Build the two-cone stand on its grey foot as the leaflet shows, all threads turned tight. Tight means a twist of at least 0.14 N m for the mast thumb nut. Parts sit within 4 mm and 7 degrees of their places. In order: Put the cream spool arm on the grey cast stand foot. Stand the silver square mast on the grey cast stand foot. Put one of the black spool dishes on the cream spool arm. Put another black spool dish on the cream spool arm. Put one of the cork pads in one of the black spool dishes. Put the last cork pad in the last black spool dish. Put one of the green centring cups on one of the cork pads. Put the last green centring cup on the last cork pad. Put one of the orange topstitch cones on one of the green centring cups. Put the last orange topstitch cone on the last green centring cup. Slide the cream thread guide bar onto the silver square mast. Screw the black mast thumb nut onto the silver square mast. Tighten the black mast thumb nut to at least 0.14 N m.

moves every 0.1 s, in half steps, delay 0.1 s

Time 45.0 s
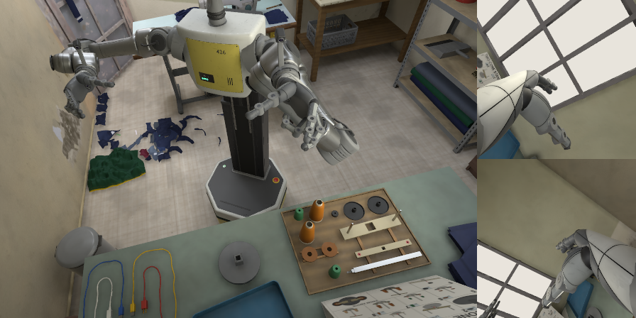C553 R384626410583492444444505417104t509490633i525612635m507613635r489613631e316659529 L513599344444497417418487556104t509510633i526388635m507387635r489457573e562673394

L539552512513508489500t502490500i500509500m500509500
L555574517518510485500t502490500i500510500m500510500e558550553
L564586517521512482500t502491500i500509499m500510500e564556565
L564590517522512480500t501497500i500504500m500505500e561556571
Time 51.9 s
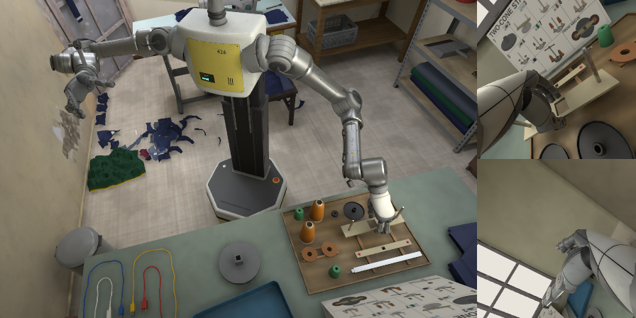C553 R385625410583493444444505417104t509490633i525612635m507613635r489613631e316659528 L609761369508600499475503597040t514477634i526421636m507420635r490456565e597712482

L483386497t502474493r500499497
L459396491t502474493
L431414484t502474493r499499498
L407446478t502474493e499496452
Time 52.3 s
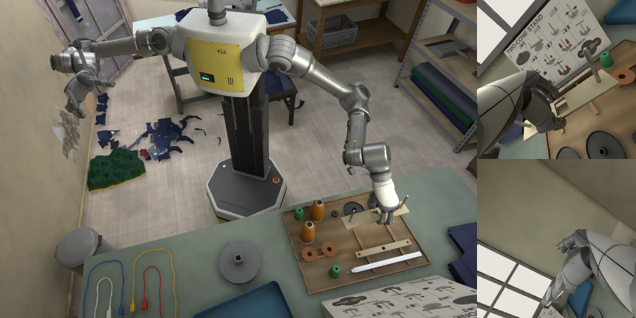C553 R385625410583492444444505417104t509490633i525612635m507613635r489613631e316659528 L603740368508600499475503597040t514477634i526421636m507420635r490455561e603704481

L391470474t502474493r499498499
L385488473t502474493r500499500
L384492474t502474493
L384494474t503474493
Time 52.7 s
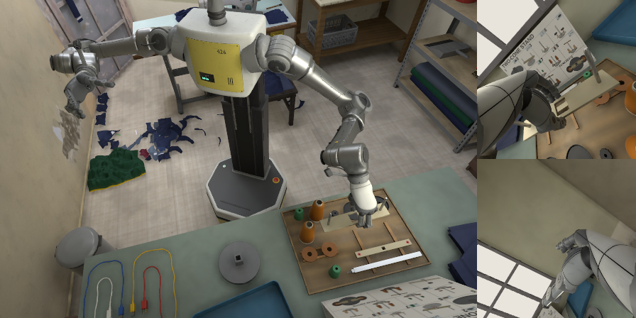C553 R384626410583493444444505417104t509490633i525612635m507613635r489613631e316659528 L581735362508600499475503597040t514477634i526421636m507420635r489453560e601706470

L386496475501502503500t503474493
L386496475t503474493
L387494474t503474493
L385494473500502500500t503474493
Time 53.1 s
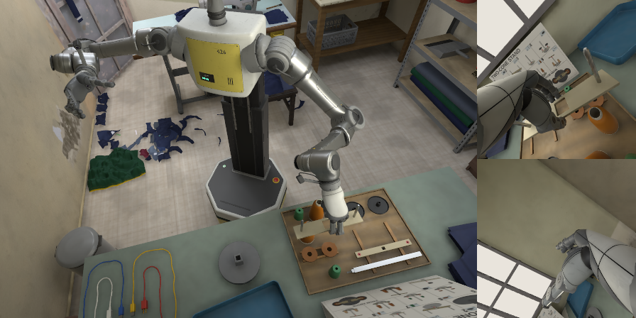C553 R385625410583493444444505417104t509490633i525612635m507613635r489613631e316659528 L557735357508600500475502597040t514477634i526421636m507420635r489453560e592712456

L387494474t503474493
L386496475499502502500t503474493
L388496475t503474493e429516431
L387494474t503474493e424512430
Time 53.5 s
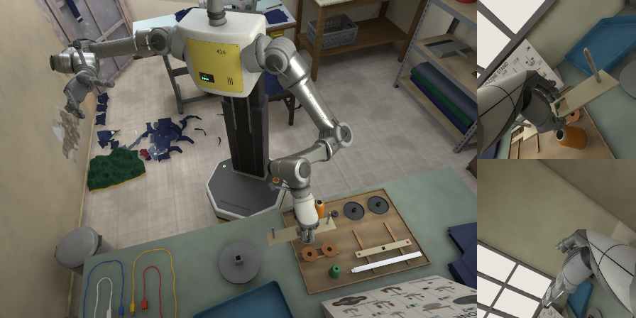C553 R384626410583493444444505417104t509490633i525612635m507613635r489613631e316659528 L534735351508600499476502597040t514477634i526421636m507420635r489453560e578718441

L387494474t503474493e417510431
L386496475t503474493e411508437
L388496475499502502500t503474493e411504442
L388496475t503474493e409500445
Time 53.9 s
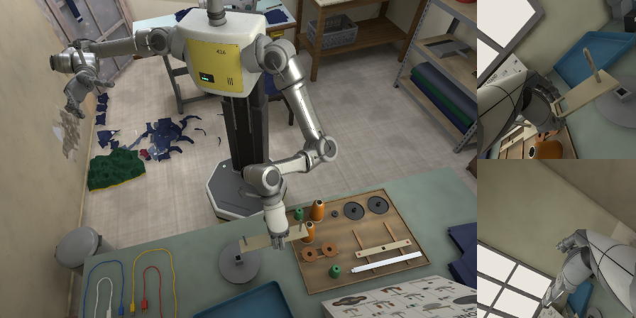C553 R384626410583492444444505417104t509490633i525612635m507613635r489613631e316659529 L510735345508600499476502597040t514477634i526421636m507420635r489453560e562720427

L390500475t503474493e408498451
L395520476t503474493e413500463
L406544480t503474493e425504479
L434570486t503474493e448512499
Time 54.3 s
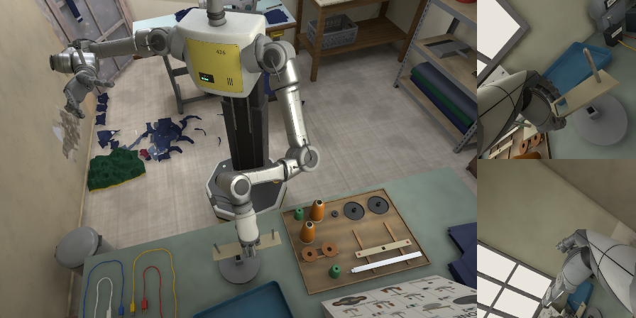C553 R384626410583492444444505417104t509490633i525612635m507613635r489613631e316659529 L487738339508600500477502597040t514477634i526421636m507420635r489453560e543720417

L463584493499502502500t503474493e470516513
L488580498t503474493e489516519
L501560503t503474493e497512517
L505532503t503474493e501508510
